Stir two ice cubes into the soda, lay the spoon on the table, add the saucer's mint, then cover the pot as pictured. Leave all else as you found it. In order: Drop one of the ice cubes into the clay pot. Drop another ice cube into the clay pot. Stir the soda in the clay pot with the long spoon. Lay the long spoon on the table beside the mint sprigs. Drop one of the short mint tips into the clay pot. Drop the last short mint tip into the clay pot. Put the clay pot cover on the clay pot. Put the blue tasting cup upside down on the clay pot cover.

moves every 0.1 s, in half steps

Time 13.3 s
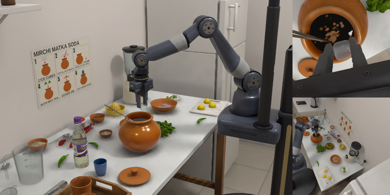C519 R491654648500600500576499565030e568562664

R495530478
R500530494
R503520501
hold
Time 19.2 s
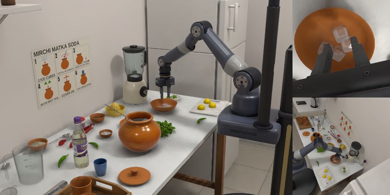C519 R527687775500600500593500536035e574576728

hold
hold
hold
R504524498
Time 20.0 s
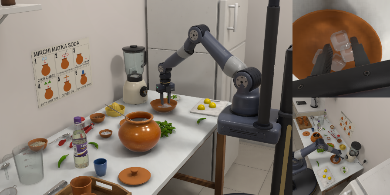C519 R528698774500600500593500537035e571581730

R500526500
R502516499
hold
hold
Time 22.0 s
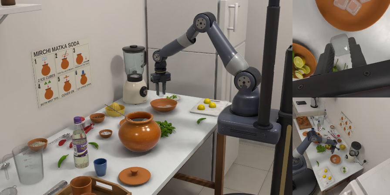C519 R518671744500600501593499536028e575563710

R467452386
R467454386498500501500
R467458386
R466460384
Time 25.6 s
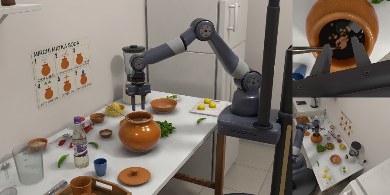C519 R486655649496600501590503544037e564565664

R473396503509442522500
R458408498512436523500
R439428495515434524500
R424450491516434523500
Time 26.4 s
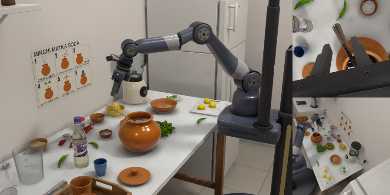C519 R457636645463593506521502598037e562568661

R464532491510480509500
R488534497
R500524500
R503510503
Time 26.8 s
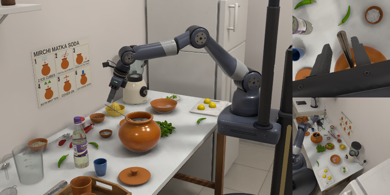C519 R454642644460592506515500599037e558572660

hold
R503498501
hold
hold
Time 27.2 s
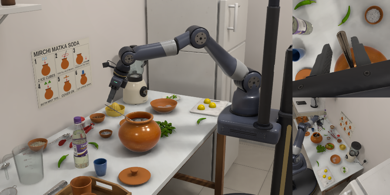C519 R454642644460591506515500599037e558573660

hold
hold
R505518502500504500500
R508540503498506501500
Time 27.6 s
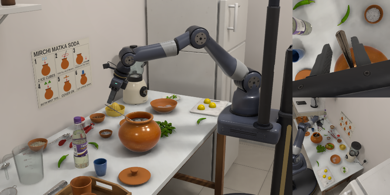C519 R454645644460592507517500599037e558573660

R508548503
R503542503501502502500
R503532501
R503522501
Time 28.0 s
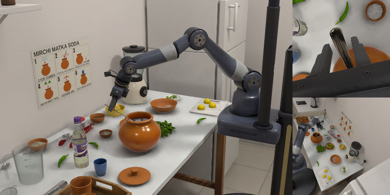C519 R454654644460591507518500598037e557574659

R503510501
hold
hold
R503498501500500500463
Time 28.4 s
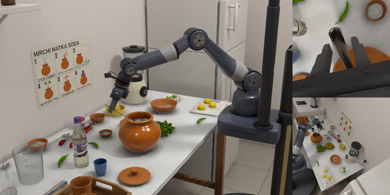C519 R454655644460591507518500598037e556575659

hold
hold
hold
hold
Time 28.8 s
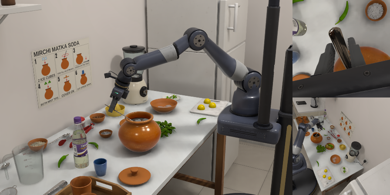C519 R454655644460591507518500598022e556575659

hold
hold
hold
hold
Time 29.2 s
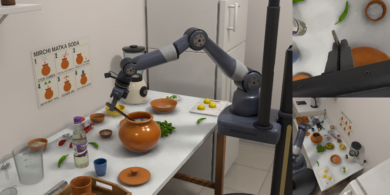C519 R454655645460591508518500598002e556575659

hold
hold
R503498501
hold
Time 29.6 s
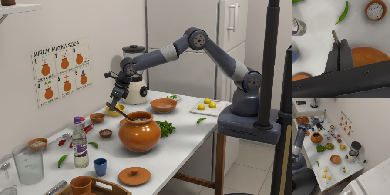C519 R454655644460591508518500598002e556575659

hold
R509470511502506514500
R518442523506512530500
R532428534510520539500
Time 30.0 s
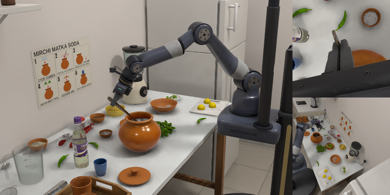C519 R457647648448584513524500597002e562568660

R540434544513528540500
R551440544515536539500
R558448539516542539500
R567456526524548542500
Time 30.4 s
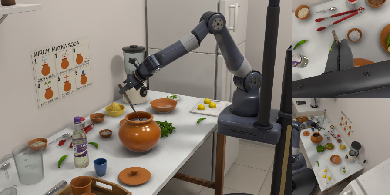C519 R468636656433563538549500587002e576557659

R572462511529550544500
R567472485534542544500
R560484466534530540500
R555494461525518528500
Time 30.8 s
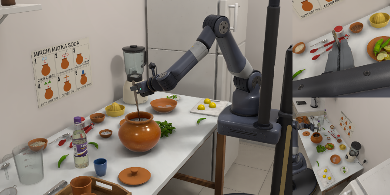C519 R481631651432530567570499572002e578559648

R552498474513508514500
R539500510504502505500
R518500542
R484498550
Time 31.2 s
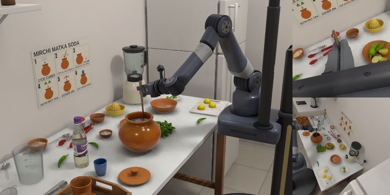C519 R487631655432525569571500570002e580559646

R456498536
R445500508
R447500481
R462498457
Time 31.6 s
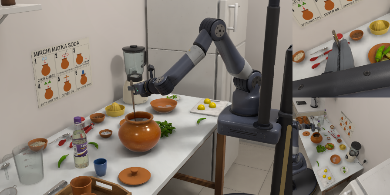C519 R476631654432525569571500570002e574563647

R485498443
R513498444
R537498454
R554496475
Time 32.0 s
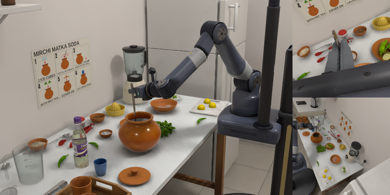C519 R480631643432525569571500570002e574565641

R563498500
R554500529
R539498551
R510498561
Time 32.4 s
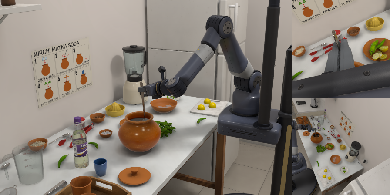C519 R489631650432525569571500571002e580559644

R484498559
R460500545
R447498523
R445498493
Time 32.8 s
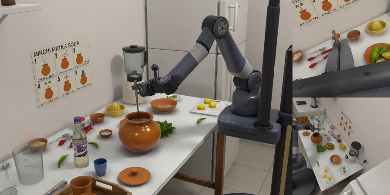C519 R480631657432525569571500570002e576560648

R453498470
R472500449
R497498441
R528498447
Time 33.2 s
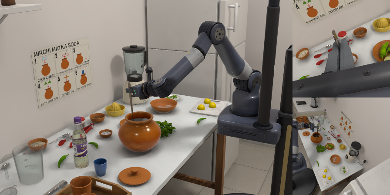C519 R475631646432525569571500570002e572566643

R549496462
R560498488
R560500514
R546498541
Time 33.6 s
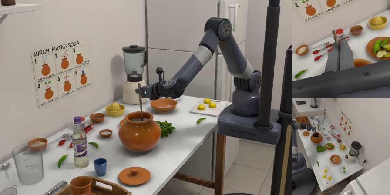C519 R487631645432525569571500571002e578562641

R526498556
R498498562
R473498555
R452500535
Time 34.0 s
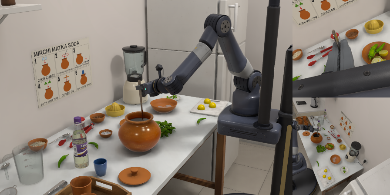C519 R485631657432525569571500570002e579558647

R441500510
R446500479
R461498458
R485496443
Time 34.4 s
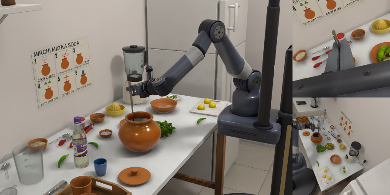C519 R475631651432525569571500570002e573564645

R510498441
R540498455
R554496475
R560496503
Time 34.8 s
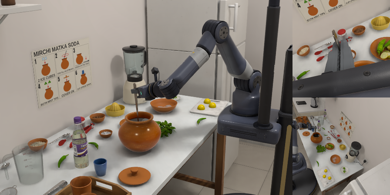C519 R483631643432525569571500571002e576564641

R551500528
R521500545
R490498548
R472498525
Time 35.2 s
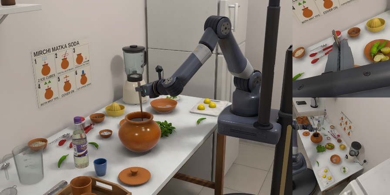C519 R485631651432525569571500570002e579560645

R471498499
R483500492
hold
hold
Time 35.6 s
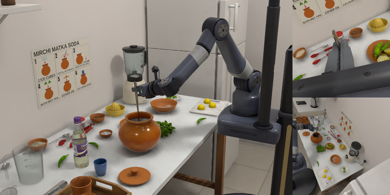C519 R482631650432525569571500570002e576562644

hold
R500464504
R495428509
R494404511
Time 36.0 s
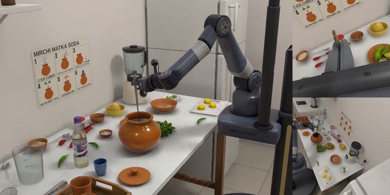C519 R481622651432525569571500570002e579559647

R492394512
R492392512
R494396516
R509410537498502496500
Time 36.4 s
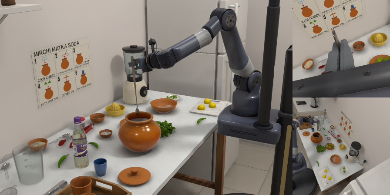C519 R479599654432526569571500570002e586553652

R527428564497506488500
R545460592497508477500
R556496607496512469500
R561528609493514464500
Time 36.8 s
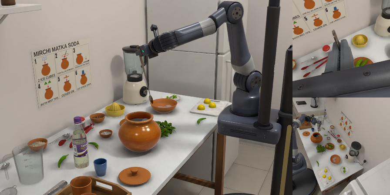C519 R489593674443539572575488565002e596546663

R559552603490514461500
R558570595485514459500
R554580588482514458500
R554590581478514457500
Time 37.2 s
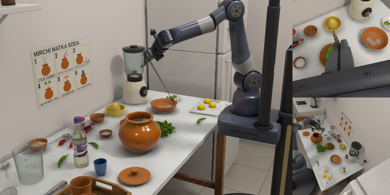C519 R501609694466562571575472560002e599544670

R551596574474516459500
R548602569468516459500
R545604561465514463500
R544606557461514469500
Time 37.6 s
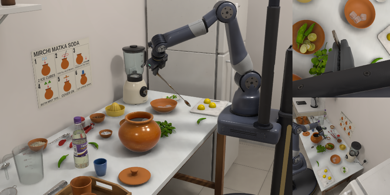C519 R511632708494583555572465560002e592546675

R542608554456516473500
R537608547455516480500
R534610544454516485500
R531612543455516491500
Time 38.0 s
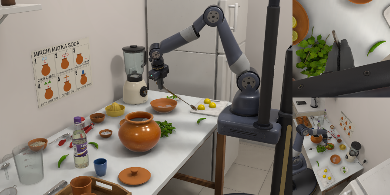C519 R519656719512596524575475561002e582552686

R528612540458518498500
R526612537462518503500
R523610534466518508500
R518604533473516509500
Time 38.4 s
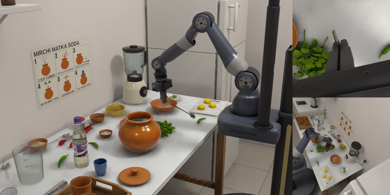C519 R524681726511599495583494555002e572561701

R517598530480514509500
R510576519487508505500
R509560511
R504548505
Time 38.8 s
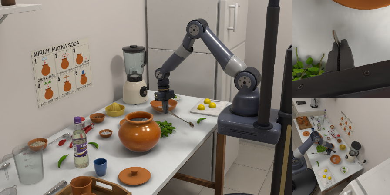C519 R526697730507599487586500551002e566571711

R503544501
R502536499
R502530499
R502516499
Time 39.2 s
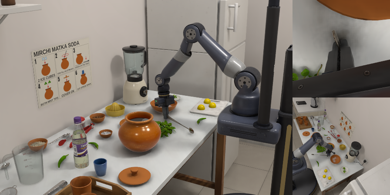C519 R526705730507599487586500551002e563577713

hold
hold
hold
hold
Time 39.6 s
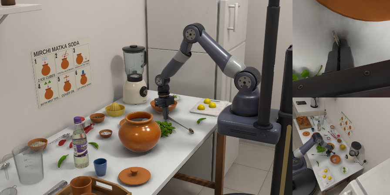C519 R526705730507599487586500551002e562577713

hold
R502498499
hold
hold
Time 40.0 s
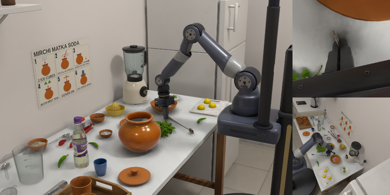C519 R526705730507599487586500551002e562577713

R502500499500500500540
R502500499500500500540
R502498499500500500540
R502498499500500500532
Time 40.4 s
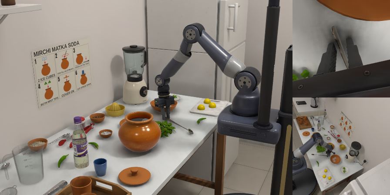C519 R526705730507599488586500551025e562577713

hold
hold
hold
hold
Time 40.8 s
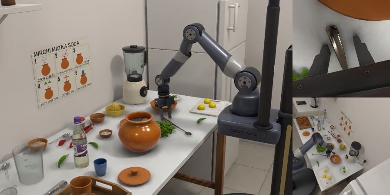C519 R526705730507599488586500551044e562577713

R503480501
R503446501
R505418517501500502469
R511408547501498502500
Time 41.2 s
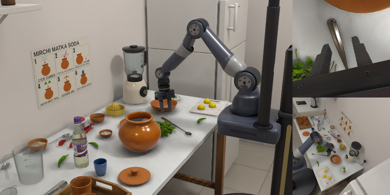C519 R526693733507599488586500551035e567571711

R515418583499496503500
R517438606499494503500
R521460621502492504500
R521478626503492503500
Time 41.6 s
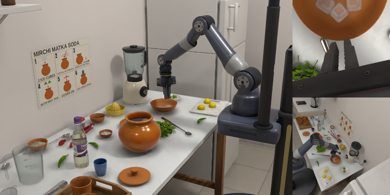C519 R530681756505599488583502555013e575568718

R520490630503492503500
R520500629503492503500
R520508630505492502500
R520516629504492500500
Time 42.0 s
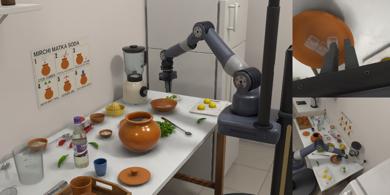C519 R534681785504600491580502560013e578577732

R519520622504492500500
R519526618504494500500
R514528596504496500500
R510532570504496500500
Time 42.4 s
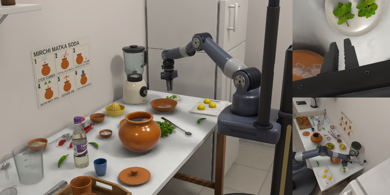C519 R538687808505600493577501563013e578595745

R506534541
R504534516
R501526502
R499512498
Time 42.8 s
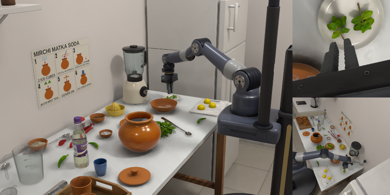C519 R538694812505600494577500564013e578603749

R499502498
hold
hold
hold
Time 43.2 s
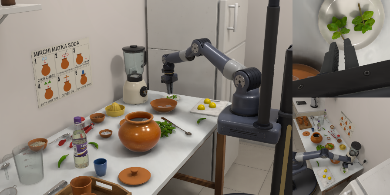C519 R538694812505600494577500564013e578603749

hold
R501498497
hold
hold
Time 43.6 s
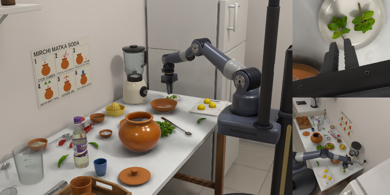C519 R538694812504600494577500564013e578603749

R505516496493492494500
R508534494486484488500
R511540491489486489500
R513532490495494493500
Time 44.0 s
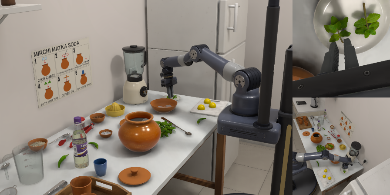C519 R540701810512599488571500570013e576612751

R511524489
R509524492
R507518495
hold
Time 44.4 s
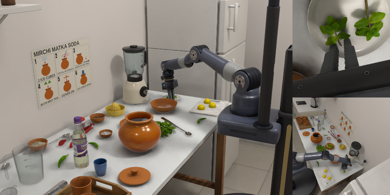C519 R541704809512598488571500570013e576613751

hold
hold
R501498497500500500493
hold
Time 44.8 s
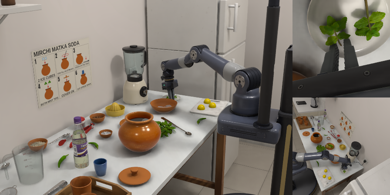C519 R541704809512598488571500570008e576613751

hold
hold
hold
hold
